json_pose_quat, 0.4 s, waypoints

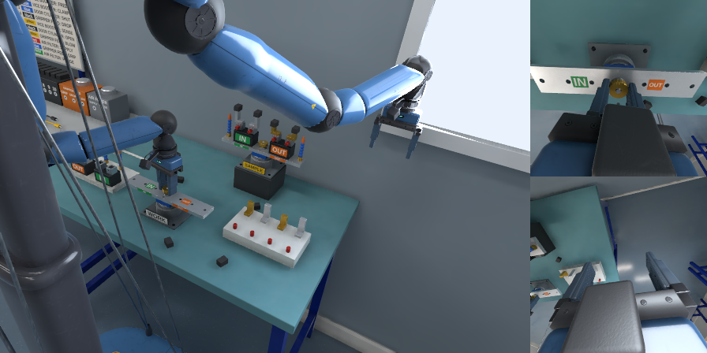R 625 -511 319, 0 0 -100, 0 -100 0, 94. L 339 73 100, 0 0 -100, -15 -99 0, 33. Base. Camera -370 -573 779, 77 34 -55, 46 -88 10
{"right": {"position": [0.625, -0.511, 0.319], "rotation": [0.000, 1.000, 0.000, 0.000], "gripper": 0.094}, "left": {"position": [0.339, 0.073, 0.100], "rotation": [0.001, 0.997, -0.073, 0.002], "gripper": 0.033}, "base": [0.000, 0.000, 0.000]}

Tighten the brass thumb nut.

{"left": {"rotation": [0.001, 0.884, -0.468, 0.001], "gripper": 0.000}}
